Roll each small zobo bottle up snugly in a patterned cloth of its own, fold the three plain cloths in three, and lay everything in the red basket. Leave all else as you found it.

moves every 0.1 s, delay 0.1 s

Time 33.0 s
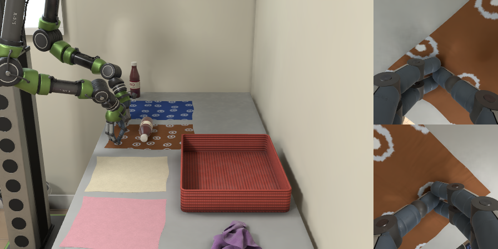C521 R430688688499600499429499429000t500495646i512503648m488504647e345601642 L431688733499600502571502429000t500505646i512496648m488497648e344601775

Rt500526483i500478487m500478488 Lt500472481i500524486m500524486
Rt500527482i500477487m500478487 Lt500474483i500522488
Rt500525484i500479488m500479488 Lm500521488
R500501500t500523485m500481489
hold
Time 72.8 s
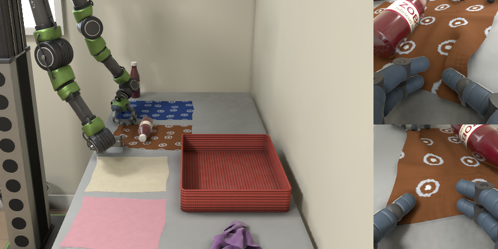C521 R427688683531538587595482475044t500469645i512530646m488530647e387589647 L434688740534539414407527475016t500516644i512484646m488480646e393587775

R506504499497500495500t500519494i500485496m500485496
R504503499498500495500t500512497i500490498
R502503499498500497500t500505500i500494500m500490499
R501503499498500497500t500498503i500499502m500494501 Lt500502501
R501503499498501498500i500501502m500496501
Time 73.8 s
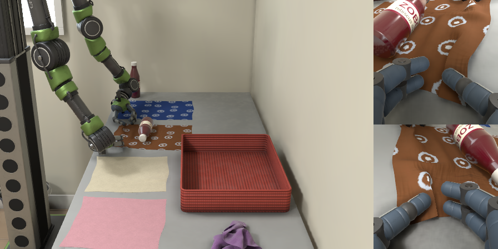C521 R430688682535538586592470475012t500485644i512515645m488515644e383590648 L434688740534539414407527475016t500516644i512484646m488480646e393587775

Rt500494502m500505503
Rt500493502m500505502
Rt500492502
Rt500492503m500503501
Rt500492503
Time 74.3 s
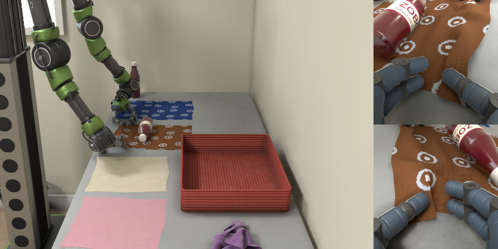C521 R431688682535538586592470475018t500483644i512518647m488520647e384590648 L434688740534539414407526475017t500516644i512484646m488480646e393587775

Rt500491503m500501500
Rt500491503m500499500
R500503501498500499500t500495502m500498499 Lt500501501i500501500m500502500
R500503501497501499500t500502500i500496499m500494498 L500502499502499500500t500498499i500504499m500505499
R501503501496501498500t500508497i500492497m500491497 L500502499503499499500t500493498i500507498m500508498
R502503500495501497500t500516493i500485495m500485495 L501502499505499498500t500486494i500512496m500514496
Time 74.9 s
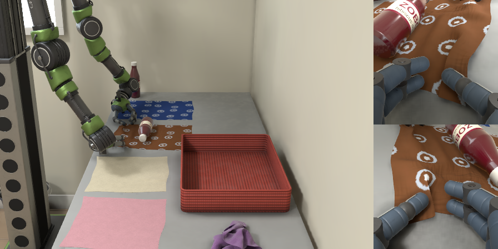C521 R430688682535539585592470475015t500485644i512517646m488518646e383590648 L434688740534539415407527475014t500515644i512485646m488481646e392588774

R503501500495501497500t500522489i500481492m500480492 L501502499505499497500t500480490i500516493m500520493
R501501500495502498500t500518490i500484493m500481492 L500502499505498497500t500482490i500516493m500522491
R501501500495502498500t500512494i500488495m500481492 L499502500505498497500i500512495m500521492
R499501500495502499500m500483493 L498502500505498497500t500491496i500512495m500520492
R499501500495501499500 L498502500505498497500
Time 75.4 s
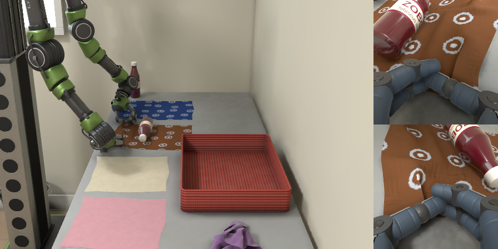C521 R433688682539542582590464476000t500502637i512504642m488508643e377590651 L436688740538542418409534475000t500498636i512496642m488489645e384590770

R499501500496501499500t500509496i500488495m500485493 L498502499505498497500t500492496i500512494m500518492
R499501500496501499500m500485493 L498501499505499498500t500491495i500513494
R499501500497501499500m500485493 L498501500504499499500
Rt500510494i500487494m500485493
Rm500485493 Li500514494m500516493
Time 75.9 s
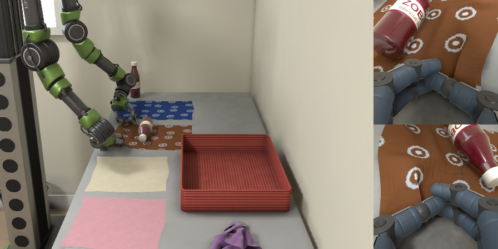C521 R433688682541545579589461476000t500502638i512504643m488506644e373591653 L436688740542545421411539476000t500497637i512497643m488493644e377591767

Rm500485493 Lt500490495
Rt500511494i500487494
Rm500485493 L497502499t500489494i500514493
Lm500516492
Ri500486493m500484492 Li500515492
R499499500t500509495i500488494m500486493 L498499499t500491495i500513494m500514493
R499493500t500500501i500496499m500494498 L498494499t500501501i500504498m500507498
R499487500498500502500t500484506i500511503m500509502 L498487499502500502500t500517506i500489502m500492501
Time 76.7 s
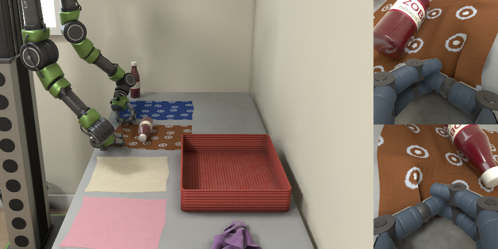C521 R433688682541546579589460476000t500502639i512503643m488504644e372591653 L436688740542546422411539476000t500497639i512497644m488494644e376591767

R499481500495501503500t500477507i500517503m500516503 L498482499505500503500t500523507i500483503m500485503
R499481501492501505500t500482505i500513502m500512502 L498481499508500505500t500519506i500487503m500488502
R499484501488501506500t500484502i500513501m500513501 L498484498511499506500t500516502i500486501m500487501
R500489501486501508500t500493500i500506500m500506500 L500488498514499507500t500507500i500493500m500494500
R501492500485501508500t500491500i500509500m500509500 L500492498515499508500t500509500i500491500m500492500
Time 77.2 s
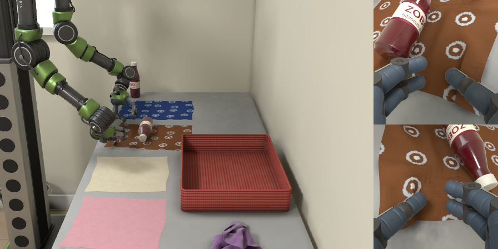C521 R433682682539554575591463479020t500481645i512518647m488518647e363590656 L436682740539554425409537478020t500519645i512482647m488482646e367591763

R501494501485501509500 L501494498516499509500m500494500
R502495501485501509500t500493500i500507500m500507500 L501495498516499509500t500507500i500493500m500493500
R501496501484501509500t500494500i500507500m500506500 L501496498516499509500t500507500i500493500m500493500
R501497501484502509500t500494500i500506500m500506500 L500496498515498509500i500494500m500494500
R501497501484502509500t500493500i500507500m500507500 L500497498515498509500t500506500i500493500m500493500
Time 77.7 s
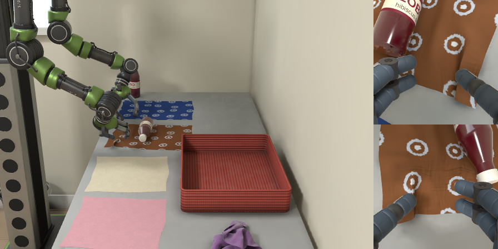C521 R433680682532574559595471485043t500469645i512530647m488530647e359590655 L436680739532575442405529485044t500531645i512470647m488470646e361590763

R501497501485501509500m500506500 L500498498515499509500t500505500m500494500
R502498501485501509500t500493500i500507500m500507500 L501498498516499509500t500507500i500493500m500493500
R502498501485501509500 L501498498516499509500
R502499501484501509500t500494500i500507500m500507500 L500499498516499509500t500507500i500493500m500493500
R502499501484501509500m500505500 L500499498515499509500m500495500
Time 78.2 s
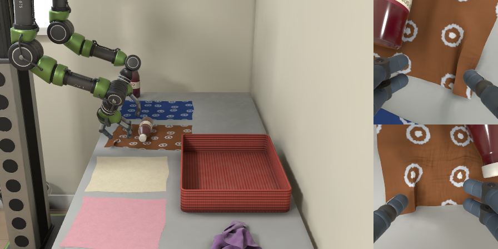C521 R434680682523587543597480488060t500461645i512538647m488538647e360590653 L436680739523588458403520488059t500539645i512462647m488462646e362590764

R502499502484501509500t500494500i500506500m500506500 L500499498515499509500t500506500i500494500m500494500
R501499502484502509500 L501499498515499509500
R501499502485502509500t500494500i500506500m500506500 L500500498516499509500t500506500i500494500m500494500
R501500501485501509500i500505500 L501500497516499509500
R501500501485501509500t500494500i500506500m500506500 L500500497516499508500t500505500i500494500m500494500
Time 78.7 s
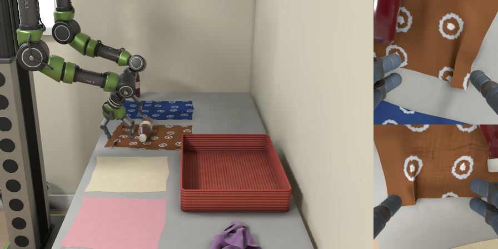C521 R435680682511597520599491490076t500453645i512546647m488546647e367591653 L436680739511597480401509489077t500548645i512454647m488454647e368591764

R501500501486501508500t500496500 L501500497514499508500
R501500501488501507500t500496500i500504500m500504500 L500500499512499507500t500504500i500496500m500496500
R500500501490500505500 L500500499509499505500
R500500501493500504500 L499500499507500504500
hold
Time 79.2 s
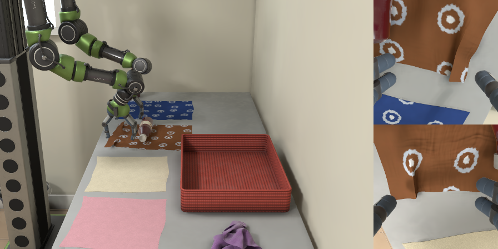C521 R435680682502600502599499490087t500447645i512552647m488552647e375591655 L437680738501600498401501489087t500553645i512449647m488448647e376591763

hold
hold
hold
R497500500t500503500i500499500m500499500 L498500500t500497500i500502500m500502500
R495500501t500508500i500495500m500495500 L496500500500501500500t500492500i500505500m500506500
R492500501500501500500t500502500i500499500m500499500 L493500500500503500500t500497500i500502500m500502500
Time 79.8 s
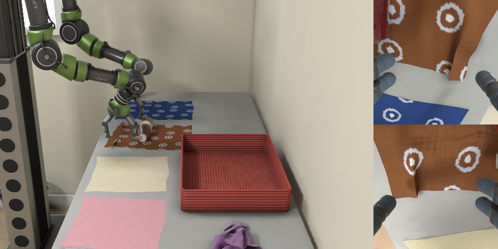C521 R435680682500600500599500490087t500447645i512552647m488552647e377591656 L436680738500600500401500489087t500553645i512449647m488448647e378590762

R489500502t500511500i500491500m500492500 L491500499500504500500t500489500i500509500m500509500
R488501502500502500500t500502500i500497500m500497500 L489500499500504500500t500499500i500503500m500503500
R487502503t500506500i500496500m500496500 L488501499500504500500t500493500i500505500m500505500
R487503502t500515498i500489499m500489499 L488502499500504500500t500499500
R487504502500501500500t500505500i500495500m500493500 L489503499500504500500t500493500i500505500m500505500
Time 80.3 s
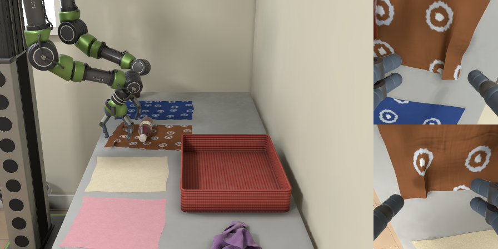C521 R431680683500600500599500488072t500456645i512545647m488546647e374591655 L433681738500600500400500494072t500544646i512455647m488456647e375591763

R489506502t500503500i500495500 L490505499500504500500t500497500i500503500m500503500
R491507502500501499500t500502500i500498500m500498500 L491507499500504500500t500495500i500505500m500505500
R494509501t500509499i500494499m500494499 L493509499t500496500i500505500m500505500
R496511501500501500500t500501500i500499500m500499500 L496511499i500505500m500505500
R498512500t500504500i500495500m500495500 L498512500i500502500m500502500
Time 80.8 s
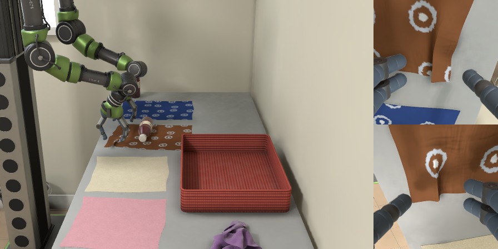C521 R427683683500600500599500487053t500467645i512537646m488537646e371591654 L430683738500600500400500499059t500538646i512461647m488461647e374591763

R499512500t500496501i500498501m500499501 L499512500t500492498i500506499m500506499
R499510500m500498500 L499510500t500499500i500503500m500503500
R499508500 L500508500t500495500i500504500m500504500
Lt500503501i500500501m500500501
R499502500 Li500499500m500499500
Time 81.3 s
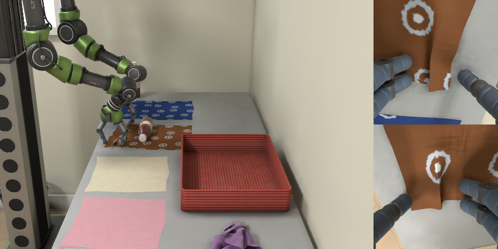C521 R427687683500600500599500486051t500466645i512534647m488534647e373591655 L429687738499600500400499500049t500533645i512466646m488467646e375591762

Li500499500
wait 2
Rt500501500i500499500 Lt500499500
Rt500505499i500496499m500497499 Lt500495499i500503500m500503500
Rt500503500i500496500m500497500 Lt500496500
Rt500506499i500495499m500495500 Lt500495499i500505499m500504499
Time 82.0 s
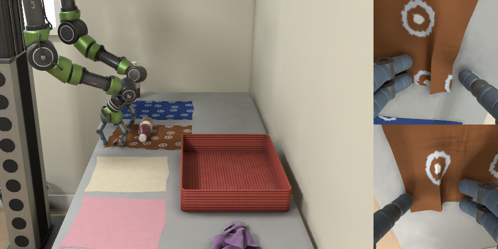C521 R427688683500600500599500486048t500467645i512532646m488532646e373591655 L430688738500600500400500500048t500532645i512467647m488467646e376591762

Rt500514497i500489498m500489499 Lt500486497i500512498m500511498
Rt500502500i500498500m500499500 Lt500497500i500502500m500502500
Rt500506499i500494499m500495499 Lt500493499i500506500m500506500
Rt500495502i500502501m500502501 Lt500505502i500498501m500499501
Rt500499501i500499501m500499501 Lt500502501i500501501m500502501
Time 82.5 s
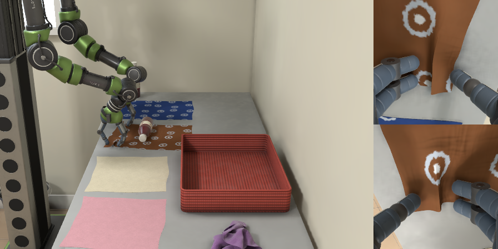C521 R427688683500600500599500486033t500476644i512525646m488526646e373591655 L430688738500600500400500500032t500524644i512475646m488474646e376591762

Rt500501500i500499500m500499500
Rt500502500i500498500m500497500 Lt500498500i500503500m500503500
Rt500508498i500494499m500494499 Lt500495499i500504499m500503499
Rt500517494i500487496m500487496 Lt500498500i500502500m500502500
Rt500522491i500482494m500482494 Lt500495499i500505499m500504499
Rt500514495i500488497m500488497 Lt500499501i500502501m500502501
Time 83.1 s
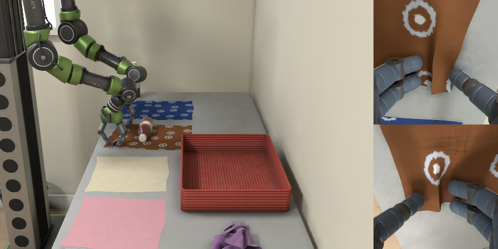C521 R427688683500600500599500486021t500482643i512519645m488520645e373591655 L430688738500600500400500500029t500523645i512477646m488477646e376591762

Rt500489506i500507504m500506504 Lt500496499i500503499m500503499
Rm500511505 Lt500490497i500508498m500508498
Lt500501500i500499500m500501500
Li500498501
Rt500497500 Lt500506502
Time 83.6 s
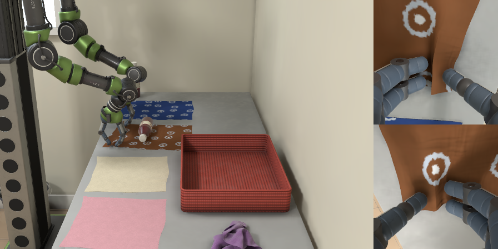C521 R427688683500600500599500486021t500481645i512519646m488519646e373591655 L430688738500600500400500500016t500516643i512483645m488483645e376591762

Rt500501500i500499500m500499500
Rm500499500 Lt500496499i500503499m500503499
Rt500505499i500496499m500496499 Lt500498500i500502500m500501500
Rt500508497i500493498m500494498 Lt500495498i500505499m500504499
Rt500508497m500494498 Lt500500501i500500501m500500501
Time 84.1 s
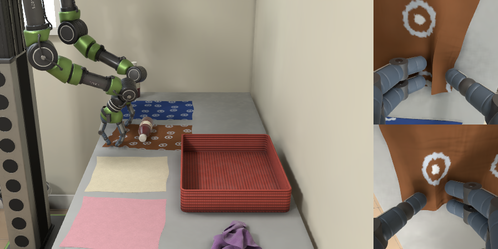C521 R427688683500600500599500486018t500482645i512518646m488518646e373591655 L430688738500600500400500500020t500519645i512482646m488482646e376591762

Rt500497501i500502501m500502501 Lt500496499i500503499m500503499
Rt500495502i500503501m500503501 Lt500500502i500501501m500501501
Rt500498501i500500501m500501500 Lt500498499i500503499m500502499
Rt500499501i500500501m500499501 Lt500492497i500508498m500507498
Rt500503499i500497499m500498499 Lt500500501i500499500m500500501
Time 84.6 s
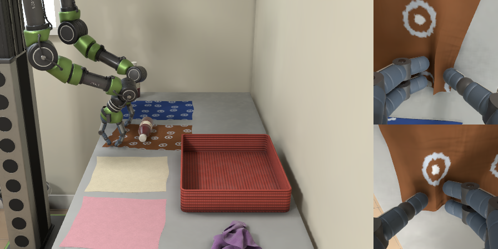C521 R427688683500600500599500486016t500483645i512516646m488516646e373591655 L430688738500600500400500500014t500516645i512485646m488484646e376591762

Rt500508498i500494498m500494499 Li500498501
Rt500510496i500492497m500493497
Rt500497501i500502501m500501501
Ri500505502m500504502 Lm500499500
Lt500501500
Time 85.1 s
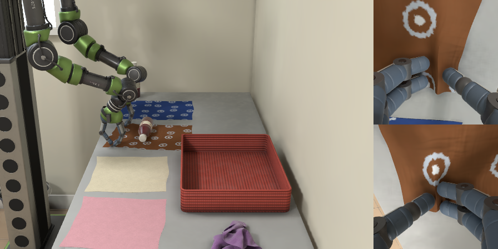C521 R427688683500600500599500486003t500490643i512510645m488511644e373591655 L430688738500600500400500500014t500516646i512485646m488485647e376591762

hold
Lt500502500
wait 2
Rm500501500 L499501500500500498500
hold
L498502500500500497500
L499502500500500497500
